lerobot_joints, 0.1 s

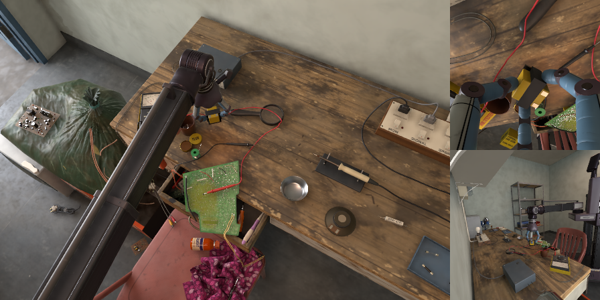R joints -54 276 276 0 -85 146, 642 820 111, 4 7 -100, -4 -100 -7, 40, tips 0 -18 145, 31 16 146, -28 15 146. Torso joints 656. Camera 631 169 1059, 2 47 -88, 97 -22 -10
{"j1.pos": -54.1, "j2.pos": 275.6, "j3.pos": 275.5, "j4.pos": 0.2, "j5.pos": -85.3, "j6.pos": 146.4, "grip.pos": 28, "thumb_x.pos": 0.0, "thumb_y.pos": -18.3, "thumb_z.pos": 144.9, "index_x.pos": 30.9, "index_y.pos": 15.9, "index_z.pos": 146.3, "middle_x.pos": -27.5, "middle_y.pos": 15.4, "middle_z.pos": 146.1, "t1.pos": 656.3}

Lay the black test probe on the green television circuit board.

{"j1.pos": -53.7, "j2.pos": 275.6, "j3.pos": 275.5, "j4.pos": 0.2, "j5.pos": -85.3, "j6.pos": 146.3, "grip.pos": 18, "thumb_x.pos": 0.0, "thumb_y.pos": -8.9, "thumb_z.pos": 140.2, "index_x.pos": 10.4, "index_y.pos": 7.9, "index_z.pos": 138.8, "middle_x.pos": -7.6, "middle_y.pos": 8.0, "middle_z.pos": 139.0, "t1.pos": 656.2}
